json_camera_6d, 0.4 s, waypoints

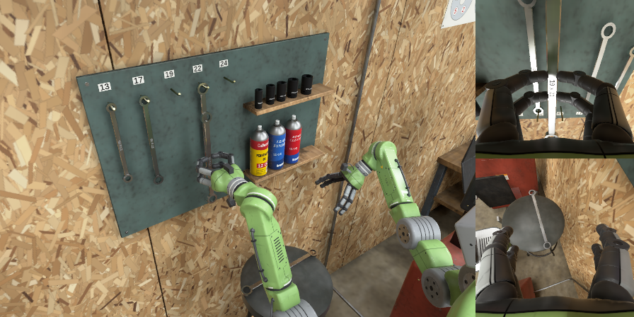R 353 146 1274, -68 67 30, -28 -62 74, 126, tips 18 -74 147, 18 74 147, -18 74 147, -18 -74 147. L -93 9 1001, -58 -44 69, -82 32 -48, 10, tips 19 9 129, 18 -17 129, -18 -17 129, -18 10 129. Camera 1885, -1 -84 -54
{"right": {"position": [0.353, 0.146, 1.274], "rotation": [-0.679, -0.413, -0.607, -0.283, -0.616, 0.735], "gripper": 0.126, "thumb": [0.018, -0.074, 0.147], "index": [0.018, 0.074, 0.147], "middle": [-0.018, 0.074, 0.147], "ring": [-0.018, -0.074, 0.147]}, "left": {"position": [-0.093, 0.009, 1.001], "rotation": [0.015, 0.839, 0.543, -0.817, 0.324, -0.478], "gripper": 0.010, "thumb": [0.019, 0.009, 0.129], "index": [0.018, -0.017, 0.129], "middle": [-0.018, -0.017, 0.129], "ring": [-0.018, 0.010, 0.129]}}

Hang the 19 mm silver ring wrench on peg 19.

{"right": {"position": [0.353, 0.146, 1.274], "rotation": [-0.679, -0.412, -0.608, -0.283, -0.617, 0.735], "gripper": 0.126, "thumb": [0.018, -0.074, 0.147], "index": [0.018, 0.074, 0.147], "middle": [-0.018, 0.074, 0.147], "ring": [-0.018, -0.074, 0.147]}, "left": {"position": [-0.136, -0.029, 0.983], "rotation": [0.016, 0.839, 0.543, -0.817, 0.325, -0.477], "gripper": 0.000, "thumb": [0.018, -0.006, 0.116], "index": [0.018, 0.009, 0.113], "middle": [-0.018, 0.009, 0.113], "ring": [-0.018, -0.017, 0.104]}}
